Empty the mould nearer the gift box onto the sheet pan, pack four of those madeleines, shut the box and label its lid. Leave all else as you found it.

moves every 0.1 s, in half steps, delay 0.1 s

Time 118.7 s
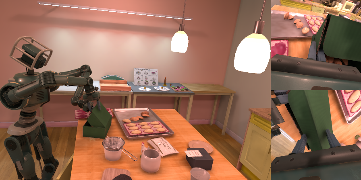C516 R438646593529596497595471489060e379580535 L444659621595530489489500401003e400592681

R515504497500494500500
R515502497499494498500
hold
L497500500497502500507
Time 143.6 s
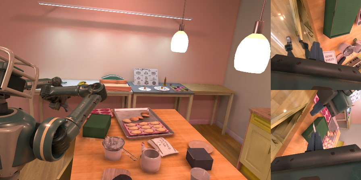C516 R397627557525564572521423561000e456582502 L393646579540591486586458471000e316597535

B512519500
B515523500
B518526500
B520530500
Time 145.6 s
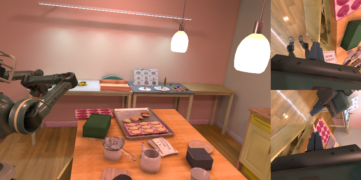C516 R345627606525564572521424561000e405582551 L341646627540591486586458471000e265597584

B502502495
B505505488
B508510480
B511514472
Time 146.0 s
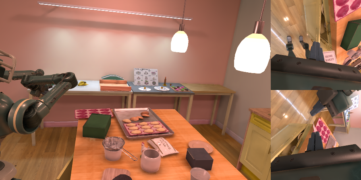C516 R346627606526564572522423560000e405582551 L343646628539591486585458469000e265597586

B515517464
B518519457
B520522451
B523525445
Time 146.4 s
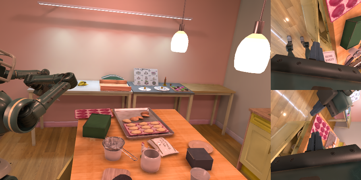C516 R353627610534564569528423558000e405582548 L351646632538591481582458460000e270597598

B525527440
B527529435
B529531430
B532532426
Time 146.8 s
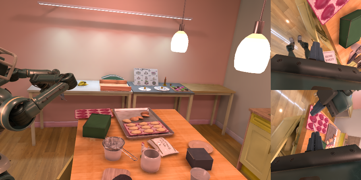C516 R365627614546564561538423552000e406582544 L368646637534591475573458446000e282597618

B533534423
B533535422
B534535420
B535535419
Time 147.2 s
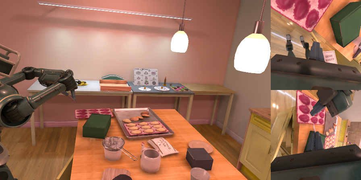C516 R383628617559564549549424541000e405582539 L390646638527591468559458431000e302597639

B535536418
B534535420
L500500500 B533534421
B532533423
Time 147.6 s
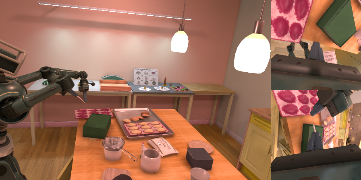C516 R401628614569564533558424528000e404582533 L414646633518591462539458418000e329597656

B531533426
B530531430
B528529434
B525527439
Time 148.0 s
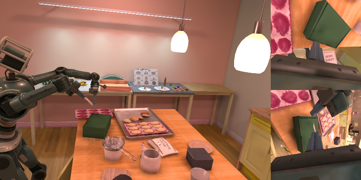C516 R417627608575564516563424514000e401582529 L433646623509591459520458411000e356597665

B523525445
B520522451
B517519457
B515517464
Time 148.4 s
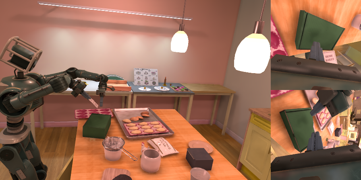C516 R427628602576564503564424503000e398582526 L446646613501591458504458409000e377597668

B512513472
B508509480
B505506487
B502503494
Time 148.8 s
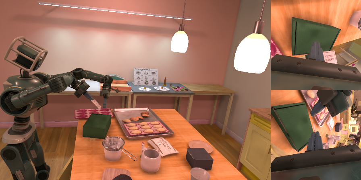C516 R433628597576565496564424497000e397582524 L453647607498591458496458409000e389597668

hold
hold
hold
hold
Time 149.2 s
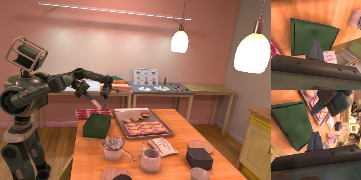C516 R433627597576564495564424496000e396582524 L453646607497591458495458409000e390597668

R512534499 L504514492
R522568499 L507526483500502500500
R526582499500498500500 L507532475
R526580499 L504526475499502498500
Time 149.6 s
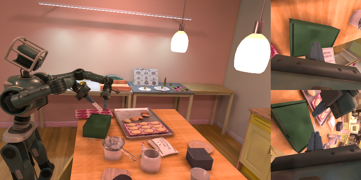C516 R435635597576564495564424496000e398586525 L454649605497591458494458409000e391599666

R518574497 L500520476
R509568499500498500500 L499516474
R496554501 L499516474
R486542500 L498518472
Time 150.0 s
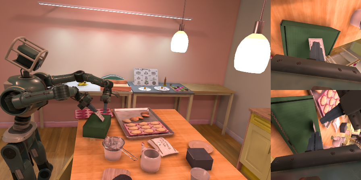C516 R439651596576564496564423497000e402595526 L454654599497591458493458410000e392602663

R484538502 L497516475
R488536501 L497516475
R493524500 L499518478
L499520481
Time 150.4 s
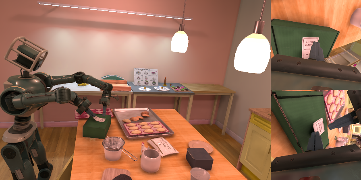C516 R437660597576564496564424497000e403600528 L454658593497591458493458410000e393603659

L499524488
L499524496
L500516500
hold
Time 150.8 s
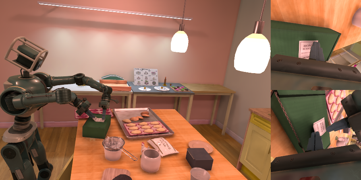C516 R436661597576564497564423497000e404600528 L454663591497591458493458410000e394606657

hold
hold
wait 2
L499498498
hold
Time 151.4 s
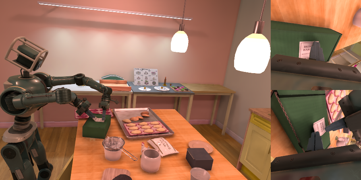C516 R436661597576564497564424497000e404600528 L454664591497591458493458410000e394606657

hold
hold
L500502500
L500506500
L500508500
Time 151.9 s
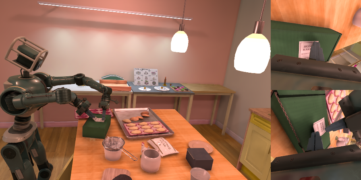C516 R436661596576564497564424497000e404600528 L453664590497591458493458410000e394606657

L500508500
L500510500
L500510500
hold
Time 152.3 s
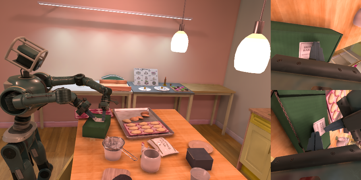C516 R436661596576565496565424497000e404600528 L453665591497590457493457410000e394607657

L503510500501500502500
hold
hold
R503496500500500500513
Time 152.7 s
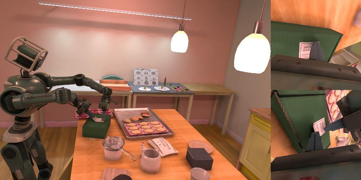C516 R436661596576565496565424497000e404600528 L453665590497590458493457410000e394607657

R504494499
R504494499
R504494499
R491486501e496486505
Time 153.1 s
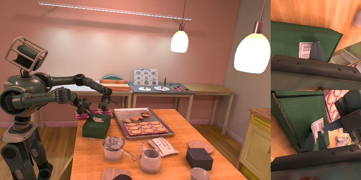C516 R437660596576565497564424497014e403600528 L453665591497590458493457410000e394607657

R474474498500500500540e494476502
R462466485500500500540
R459462466500500500538
R458460444
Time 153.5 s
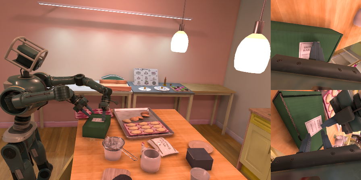C516 R430654594576564497564423497036e402596526 L453665591497590457493457410000e394607657

R461460427
R463462421
R467466425
R480480455
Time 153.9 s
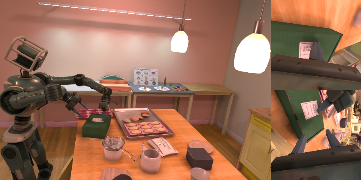C516 R422645579577564497564423497061e397590511 L453665591497590458493457410000e394607657

hold
R503502500
hold
hold
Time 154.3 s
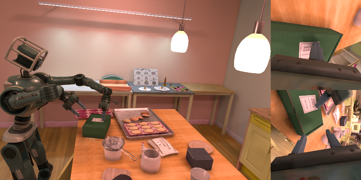C516 R420643575577564497564423497061e393589505 L453665591497590458493457410000e394607657

R502500499
L501502504
L500488510
L489480512
L470480509
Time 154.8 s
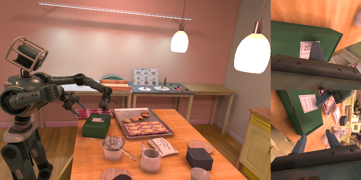C516 R420643575576564497564424497061e393589505 L453663592497591458493458410000e394607658

R500500500 L460494506
L469510505
L484520502
L493526500
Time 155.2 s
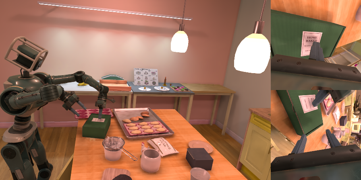C516 R420643575576564497564423497061e393589505 L446663593497591458493458410000e392603665

L497522500
L500514500
L500504500
L500488500
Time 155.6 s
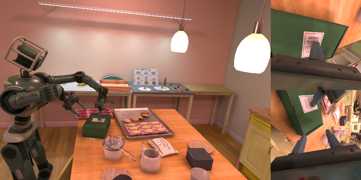C516 R420643575577564497564423497061e393589505 L446665593497590457493457410000e392604666

L488478501
L470478502
L463492504
L471510504
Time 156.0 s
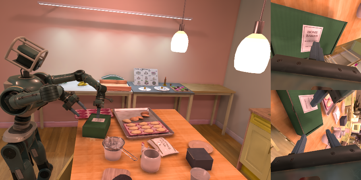C516 R420643575576564497564423497061e393589505 L442661593497591458493458410000e391601668

L483520500
L492526499
L498522501
hold
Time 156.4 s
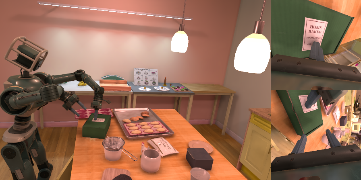C516 R420643575576564497564423497061e393589505 L438665593497590457493457410000e390601671

L501500502503500500500
L500480500
L498460511500500500540
L495446531500500500540
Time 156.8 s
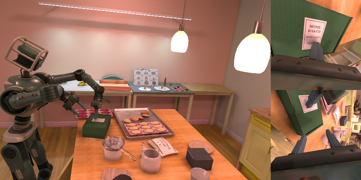C516 R420644575576564497564424497061e393589505 L438662594497591458493458409000e390600671

L489446554500500500540
L489450571500500500540
L487454582500500500540e463476563
L486456584e461478559
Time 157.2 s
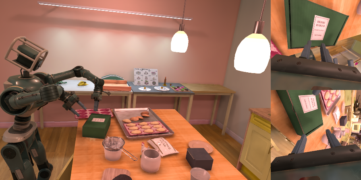C516 R420643575576564497564423497061e393589505 L436651607498591458494458409033e385595681

L484456582
L484456582
L489466564
L496486530
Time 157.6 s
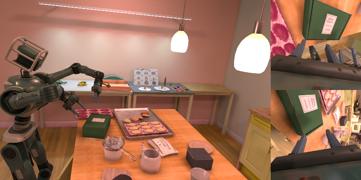C516 R420643575576564497564423497061e393590505 L433641625498591458494458410060e376591694

L501498504
hold
L500500500
hold
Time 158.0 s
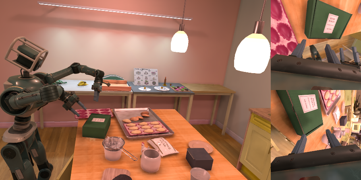C516 R420643575576564497564423497061e393590505 L433640626497591458493458409060e375591696

hold
hold
hold
hold
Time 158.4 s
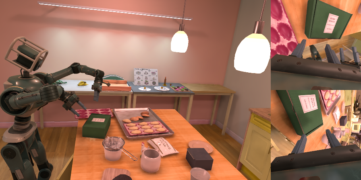C516 R420643575576564497564423497061e393590505 L433640626497591458494458409060e375591696

hold
hold
hold
hold
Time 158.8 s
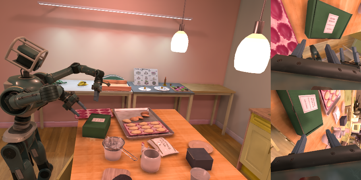C516 R420643575576564497564423497061e393590505 L433640626497591458494458409060e375591696

done
